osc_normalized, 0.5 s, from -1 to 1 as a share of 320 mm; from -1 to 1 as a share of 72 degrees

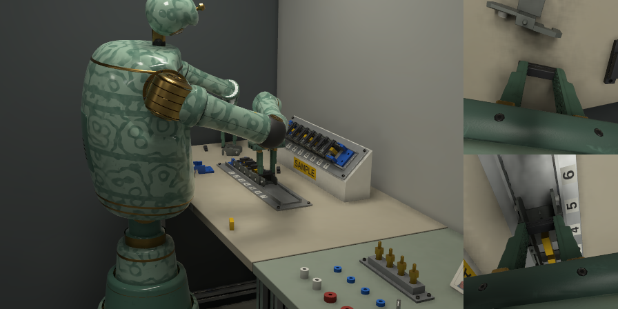R 403 109 65, 0 0 -100, -98 -19 -1, 33. L 376 607 20, -1 -1 -100, -95 32 1, 33. Base. Camera -117 -1941 727, 19 94 -28, 98 -19 0

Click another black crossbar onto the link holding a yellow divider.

[-0.001, 0.006, -0.015, 0.000, 0.000, 0.000, 0.13, 0.000, 0.000, 0.000, 0.000, 0.000, 0.000, 1.00, 0.000, 0.000, 0.000]
